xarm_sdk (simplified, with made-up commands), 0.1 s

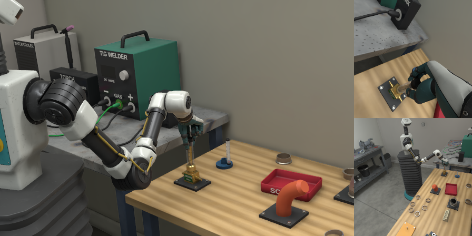R 548 -319 158, 0 -1 -100, 100 3 0, 17, tips 16 31 124, 24 62 125, 6 64 125, -10 41 57, -21 41 52. Base. Camera -1141 -977 916, 87 36 -34, 35 -93 -8
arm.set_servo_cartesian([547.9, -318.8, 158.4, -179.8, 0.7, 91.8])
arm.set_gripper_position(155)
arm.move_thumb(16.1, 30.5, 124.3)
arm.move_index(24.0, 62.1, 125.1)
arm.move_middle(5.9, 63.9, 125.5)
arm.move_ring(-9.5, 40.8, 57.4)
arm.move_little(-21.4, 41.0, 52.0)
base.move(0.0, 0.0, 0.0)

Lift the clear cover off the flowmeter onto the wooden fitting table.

arm.set_servo_cartesian([547.8, -319.9, 158.4, -179.9, -0.2, 121.4])
arm.set_gripper_position(24)
arm.move_thumb(16.2, 46.6, 119.2)
arm.move_index(22.8, 55.6, 123.1)
arm.move_middle(5.8, 56.4, 122.5)
arm.move_ring(-9.6, 40.9, 57.2)
arm.move_little(-21.2, 41.4, 51.6)
base.move(-0.1, -0.1, 0.0)
